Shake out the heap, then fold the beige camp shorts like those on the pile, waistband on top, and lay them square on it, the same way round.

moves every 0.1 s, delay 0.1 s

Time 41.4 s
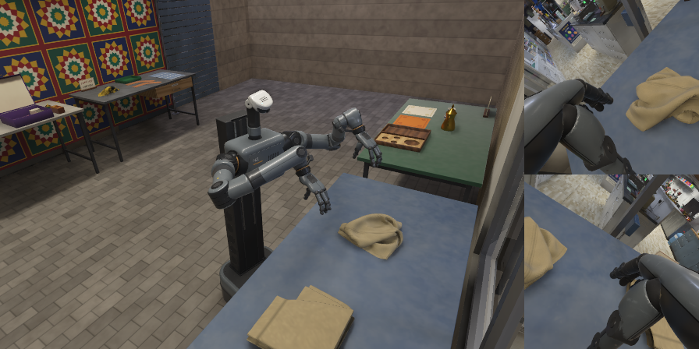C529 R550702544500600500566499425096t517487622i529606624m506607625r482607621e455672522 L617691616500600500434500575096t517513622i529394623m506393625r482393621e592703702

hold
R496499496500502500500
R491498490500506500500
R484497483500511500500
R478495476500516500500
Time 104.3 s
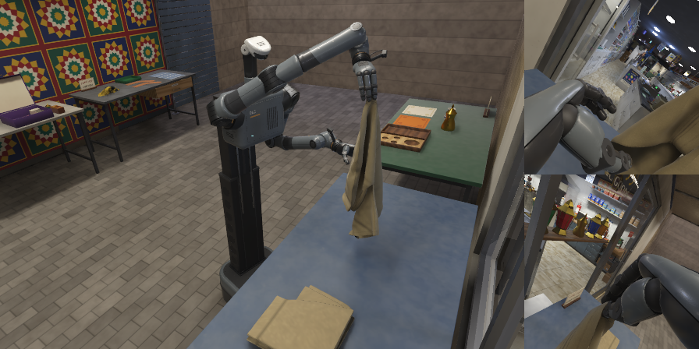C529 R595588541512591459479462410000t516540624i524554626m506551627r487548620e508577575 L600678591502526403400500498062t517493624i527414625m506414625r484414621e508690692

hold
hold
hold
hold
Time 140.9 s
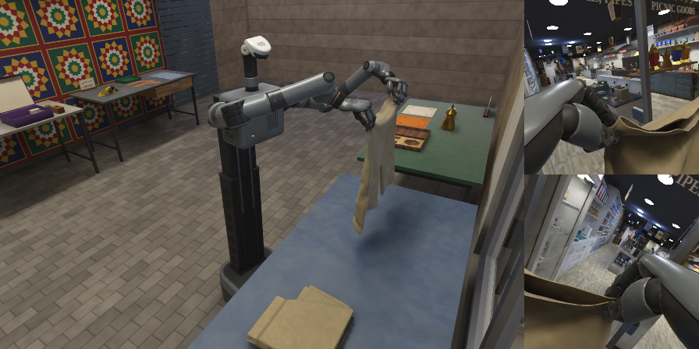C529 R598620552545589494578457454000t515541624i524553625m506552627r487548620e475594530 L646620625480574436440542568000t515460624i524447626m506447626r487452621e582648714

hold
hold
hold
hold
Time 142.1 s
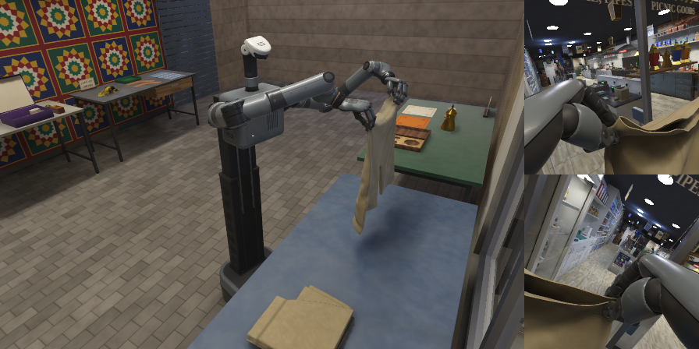C529 R598620552545589494578457454000t515541624i524553625m506552627r487548620e475594530 L646620625480574436440542568000t515460624i524447626m506447626r487452621e582648714

hold
hold
hold
hold
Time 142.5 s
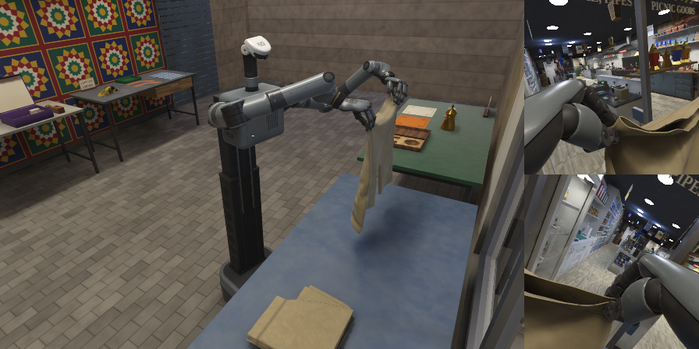C529 R598620552545589494578457454000t515541624i524553625m506552627r487548620e475594530 L646620625480574436440542568000t515460624i524447626m506447626r487452621e582648714

hold
hold
hold
hold
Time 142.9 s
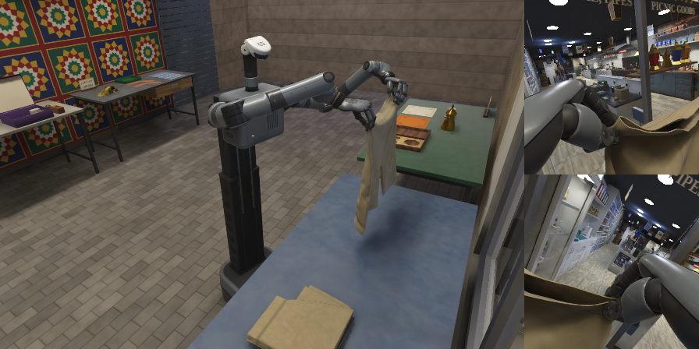C529 R598620552545589494578457454000t515541624i524553625m506552627r487548620e475594530 L646620625480574436440542568000t515460624i524447626m506447626r487452621e582648714

hold
hold
hold
hold
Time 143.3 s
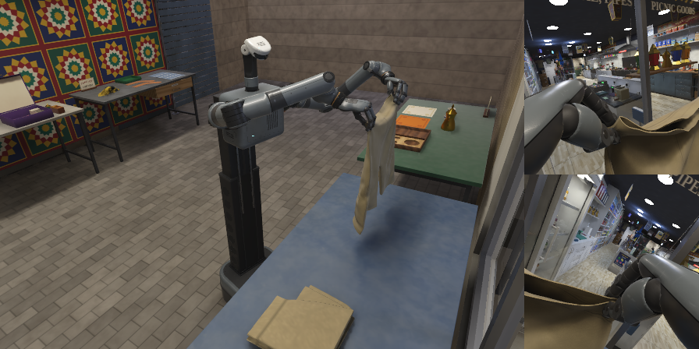C529 R598620552545589494578457454000t515541624i524553625m506552627r487548620e475594530 L646620625480574436440542568000t515460624i524447626m506447626r487452621e582648714

hold
hold
hold
hold
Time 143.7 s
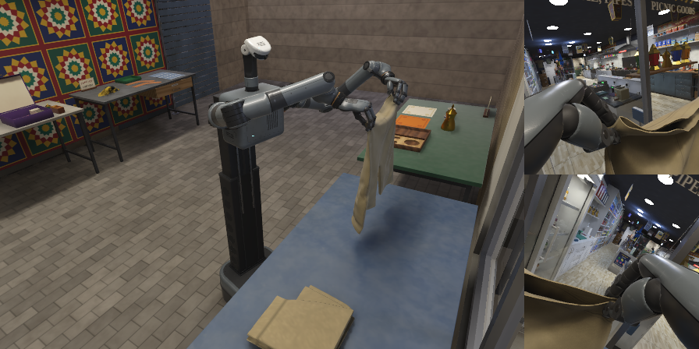C529 R598620552545589494578457454000t515541624i524553625m506552627r487548620e475594530 L646620625480574436440542568000t515460624i524447626m506447626r487452621e582648714

hold
hold
hold
hold
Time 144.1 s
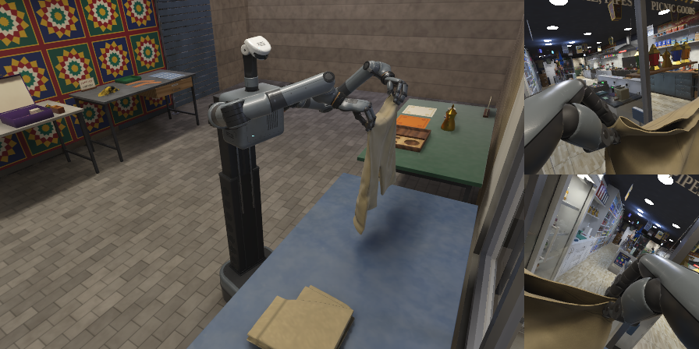C529 R598620552545589494578457454000t515541624i524553625m506552627r487548620e475594530 L646620625480574436440542568000t515460624i524447626m506447626r487452621e582648714

hold
hold
hold
hold
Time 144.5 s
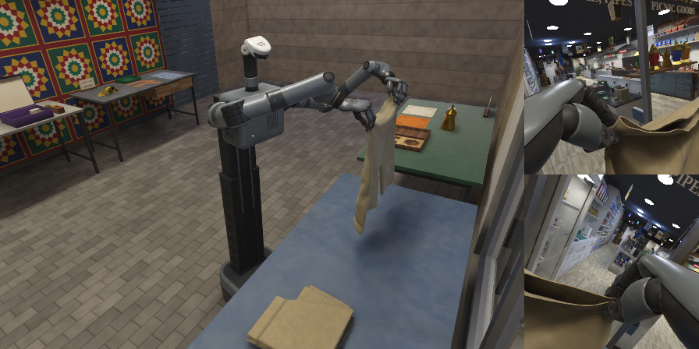C529 R598620552545589494578457454000t515541624i524553625m506552627r487548620e475594530 L646620625480574436440542568000t515460624i524447626m506447626r487452621e582648714

hold
hold
hold
hold
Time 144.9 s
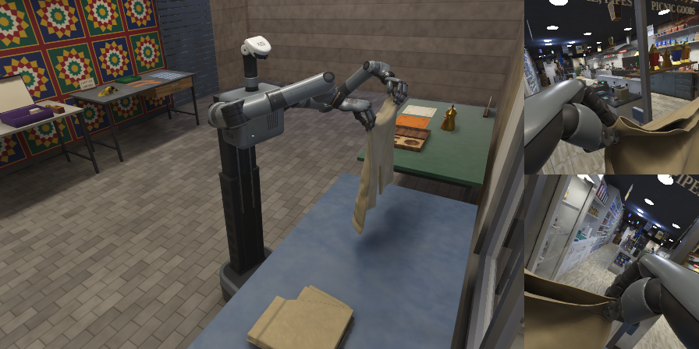C529 R598620552545589494578457454000t515541624i524553625m506552627r487548620e475594530 L646620625480574436440542568000t515460624i524447626m506447626r487452621e582648714

hold
hold
hold
hold
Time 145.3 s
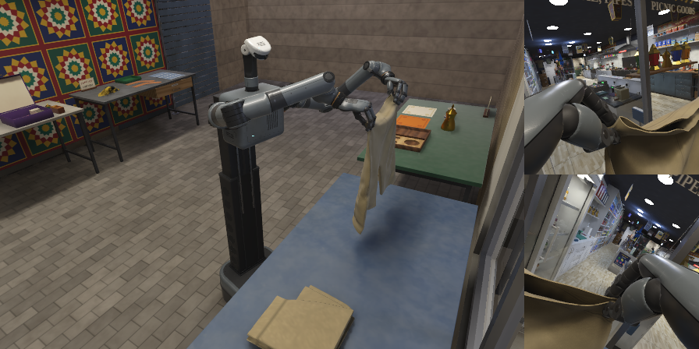C529 R598620552545589494578457454000t515541624i524553625m506552627r487548620e475594530 L646620625480574436440542568000t515460624i524447626m506447626r487452621e582648714

hold
hold
hold
hold
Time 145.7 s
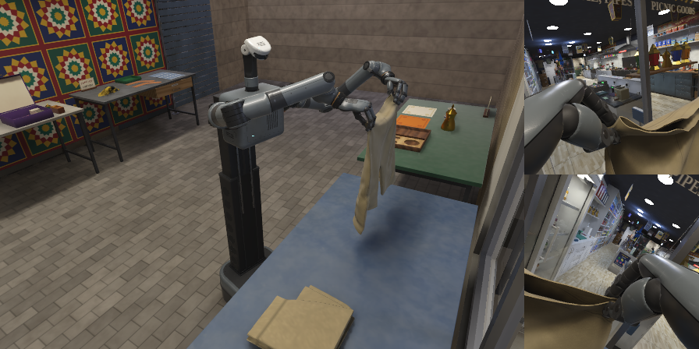C529 R598620552545589494578457454000t515541624i524553625m506552627r487548620e475594530 L646620625480574436440542568000t515460624i524447626m506447626r487452621e582648714

hold
hold
hold
hold
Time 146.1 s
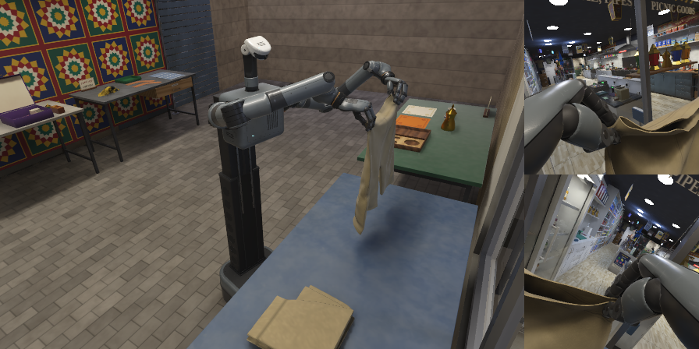C529 R598620552545589494578457454000t515541624i524553625m506552627r487548620e475594530 L646620625480574436440542568000t515460624i524447626m506447626r487452621e582648714

hold
hold
hold
hold
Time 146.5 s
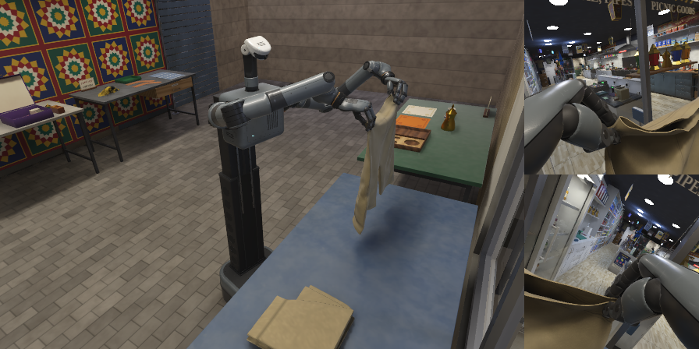C529 R598620552545589494578457454000t515541624i524553625m506552627r487548620e475594530 L646620625480574436440542568000t515460624i524447626m506447626r487452621e582648714

hold
hold
hold
hold
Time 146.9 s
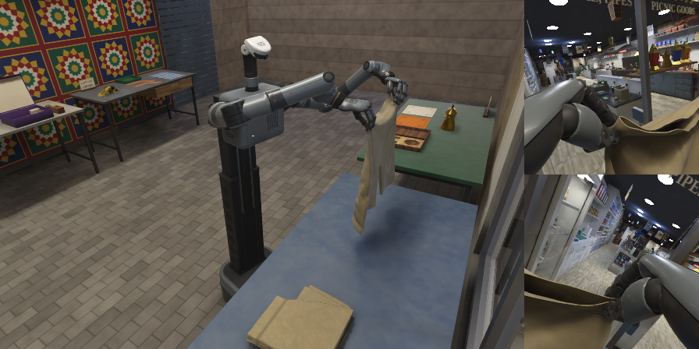C529 R598620552545589494578457454000t515541624i524553625m506552627r487548620e475594530 L646620625480574436440542568000t515460624i524447626m506447626r487452621e582648714

hold
hold
hold
hold
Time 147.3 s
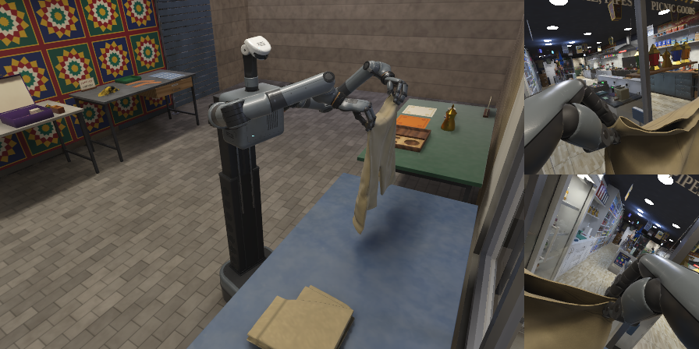C529 R598620552545589494578457454000t515541624i524553625m506552627r487548620e475594530 L646620625480574436440542568000t515460624i524447626m506447626r487452621e582648714

hold
R507502496499500499500 L507502496499500498500
R515505490497501498500 L516505491498500497500
R526509484496502496500 L526508485497499496500
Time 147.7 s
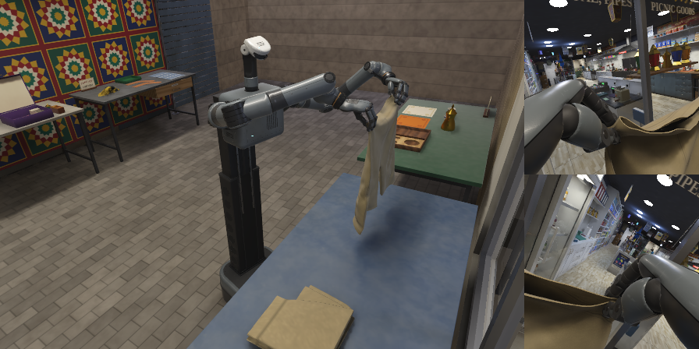C529 R600621551546589493577456454000t515541624i524553625m506552627r487548620e476595530 L648621624481574435440544567000t515460624i524447626m506447626r487452621e583648714

R534512480495502495500 L534512481496498494500
R536513479494502494500 L537513480495498493500
R536513478494503494500 L536513480495499493500
R535512478494503494500 L535512480495499493500
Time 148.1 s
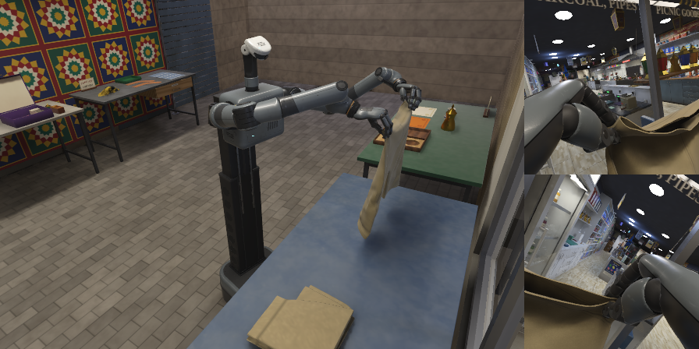C529 R614626542551584484573448456000t516540624i524554625m506552627r487548620e484598533 L662626615488571430443552563000t515460624i524447626m506447626r487452621e587648706

R535512479494502493500 L535512481495498493500
R535512479494502493500 L536512481495498493500
R535513478494503494500 L536512480496498493500
R536512478494503494500 L536512480496498493500
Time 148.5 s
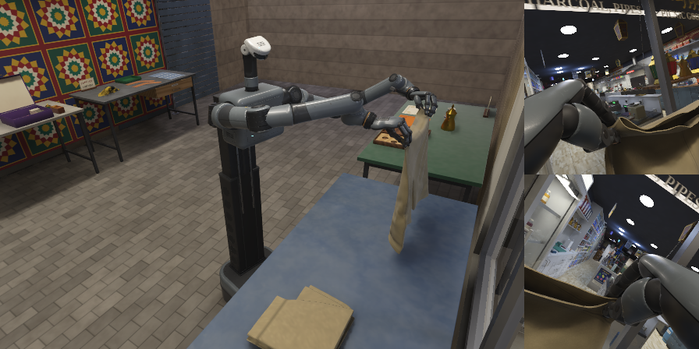C529 R629631533557578476567438459000t516540624i524554625m506552627r487548620e495603539 L677631605495566425448562559000t515460624i524447626m506447626r487452621e594649693

R535512479494503494500 L535512481495498493500
R528510483495502494500 L528510485496498494500
R518508488496502496500 L519508490497499496500
R504509495498502499500 L505509498
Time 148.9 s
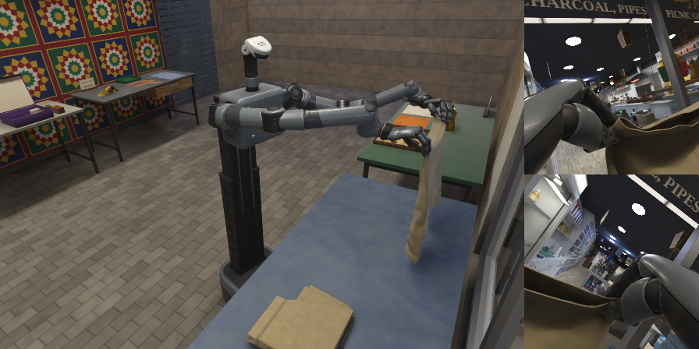C529 R643636524561572468561431462000t516540624i524554625m506552627r487548620e508610551 L691636597502562421453570554000t515460624i524447626m506447626r487452621e599647677

R492512503500502501500 L492512504501500499500
R484520508502502503500 L484520509502501499500e491516519
R480528511503502505500 L480527512502502499500
R479532512504502507500 L479531513503503499500
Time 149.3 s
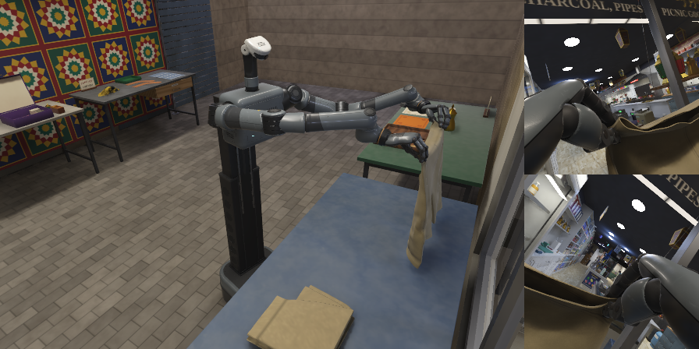C529 R639646527558575468563434458000t516540624i524554625m506552627r487548620e507613550 L687646599502563422455570555000t515460624i524447626m506447626r487452621e596652681

R480532512504503507500 L480532513503503500500
R480532512504503507500 L480533513502503500500
R479532513504502507500e492510489 L479532514502503500500
R478531513503502507500 L478531514503503500500
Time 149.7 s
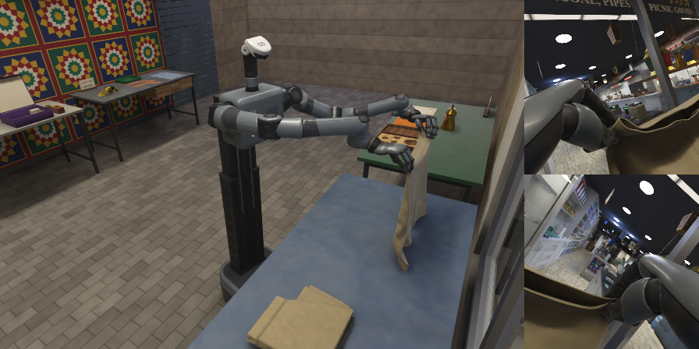C529 R630660532549582471567443452000t516541624i524554625m506552627r487548620e503616544 L678660605499566425457568560000t515460624i524447626m506447626r487452621e589661688

R478531513503503507500 L477530514503503500500
R478531513504503507500 L477531514503503500500
R479531513504503507500 L478531514503503500500
R479530513504502507500 L479531514502503500500
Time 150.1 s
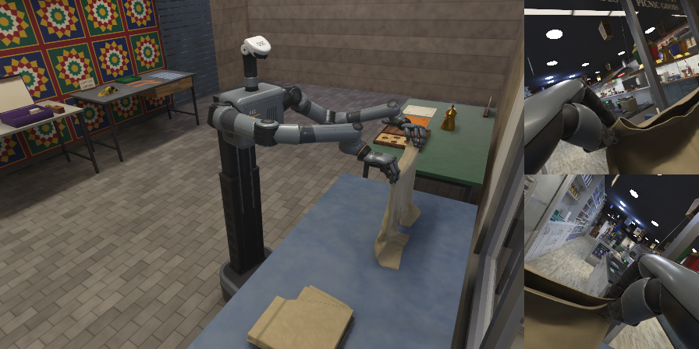C529 R621674538539588474570453446000t516541624i524554625m506552627r487548620e500620542 L669673611496569427460565564000t515460624i524447626m506447626r487452621e582667695

R478531513503502507500 L478531514502503500500
R478531513503503506500 L477530514503503499500
R478530513504503506500 L477530514503503499500e482509515
R477530513504502507500 L477530514503503500500
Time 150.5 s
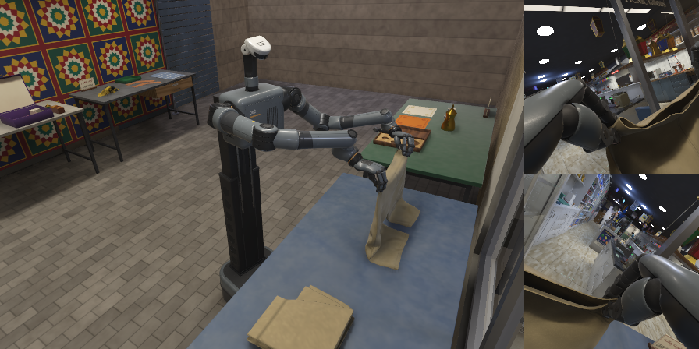C529 R611688545530593477572462441000t516541624i524554625m506552627r487548620e498624540 L660687617494571430463564568000t515460624i524447626m506447626r487452621e574672700

R478529514503502507500 L477530515503503500500
R478530514503502505500 L477529515503503500500
R477531514502501504500 L477530514503503500500
R476530513502501503500 L476530515503503499500
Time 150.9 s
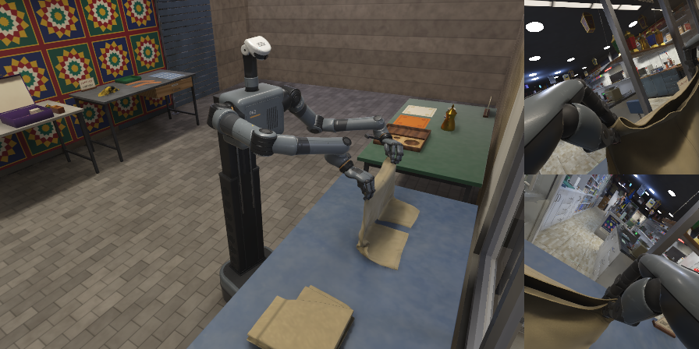C529 R603699550523595481573470438000t516541624i524554625m506552627r487548620e497627540 L651698623492574433465561571000t515460624i524447626m506447626r487452621e568675704

R476530513e494516498 L476529515504503499500
R477530513501501502500e494518499 L476529515504503499500
R476531514501501502500 L476530515504503499500
R476530514501501502500e498510501 L476529515504503499500
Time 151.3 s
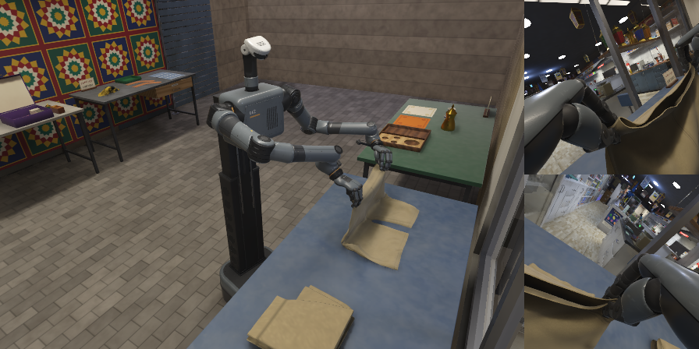C529 R593712557520596483573473437000t516541624i524554625m506552627r487548620e495633539 L641711629491577437470558575000t515460624i524447626m506447626r487452621e560678708

R477530514502500502500e501504502 L476529515504503499500
R477529514502500502500e504502504 L476529515504503499500
R475529515501501502500e507500506 L475529516504503499500
R474529516501501502500e511497509 L475528516504503499500
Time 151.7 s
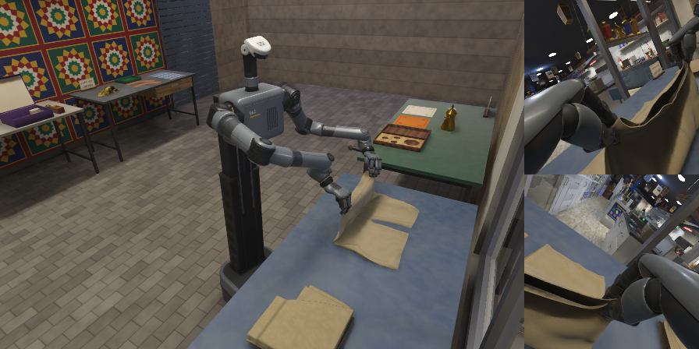C529 R583725563518597485573477436000t516541624i524554625m506552627r487548620e495636540 L631724636490581442474555580000t514460624i524447626m506447626r487452621e552679711

R475528514501501502500e510500509 L475527516504503499500
R475527515501501503500e510501510 L474528516504503498500
R474526516502501503500e512500512 L474527516504503498500
R473525515e511500512 L473526517504503499500
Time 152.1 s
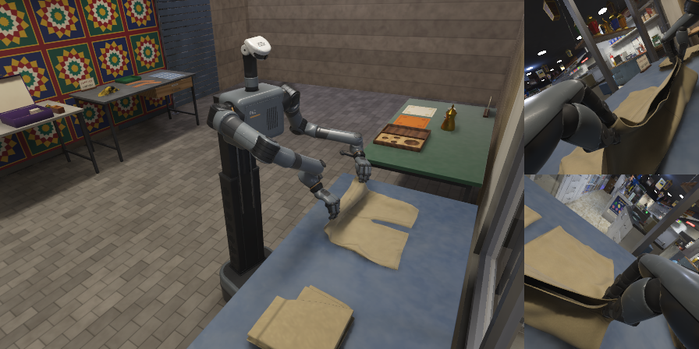C529 R570739572515598487573481434000t516541624i524554625m506552627r487548620e500636545 L619737643490584447479550584000t514460624i524447626m506447626r487452621e543680714

R473525515501500502500e505509509 L473525517504503499500
R472524516e500516507 L473525517504504499500
R471523517 L473523517504504499500
R470522518 L471523518504504499500
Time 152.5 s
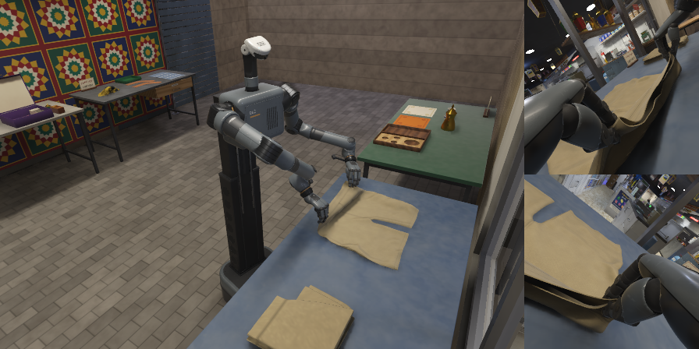C529 R560748578513598489573483434000t516541624i524554625m506552627r487548620e502640547 L609746650489586451483547587000t514460624i524447626m506447626r487452621e538680716

R470520517 L471522518504504499500
R475515515 L477517516503504499500
R481511510 L483511511503503499500
R490506505 L491506506
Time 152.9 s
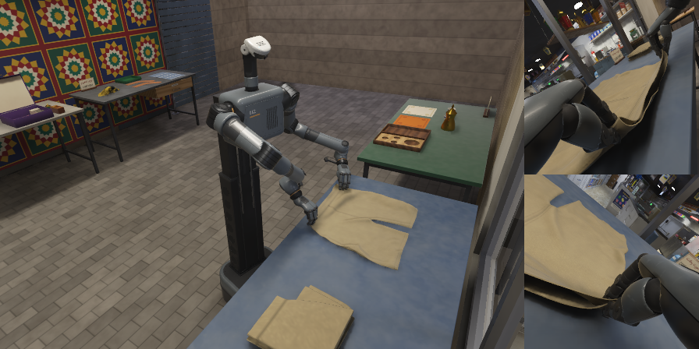C529 R549756585513598489573483434000t516541624i524554625m506552627r487548620e501647550 L598754657488589455489543589000t514460624i524447626m506447626r487452621e531679718

hold
hold
R499500499
hold
R499500500 L500500502
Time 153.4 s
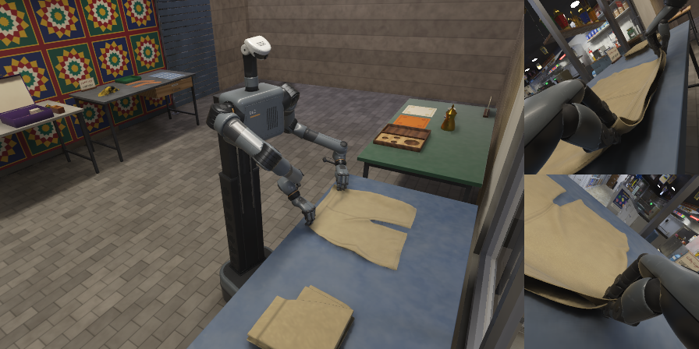C529 R547757586513598489573483434000t516541624i524554625m506552627r487548620e500648551 L597755658488589456490542590000t514460624i524447626m506447626r487452621e530679718

R497501501e502500502 L497501503
R494501503e503500503 L495501505e498497505
R492501504e502501503 L493502506
R492501504e501501502 L494501505
